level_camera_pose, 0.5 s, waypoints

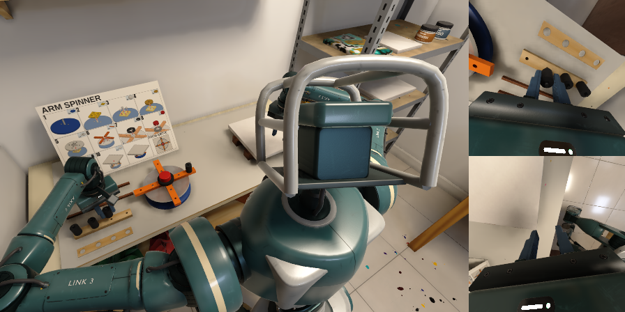R 202 582 699, 0 100 -1, 79 -1 -61, 34. L -375 701 423, -1 100 0, -70 0 -71, 23. Base. Camera 771, 4 71 70, 100 -5 0
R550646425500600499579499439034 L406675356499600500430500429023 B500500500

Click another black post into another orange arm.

L415662373499600500430500429015
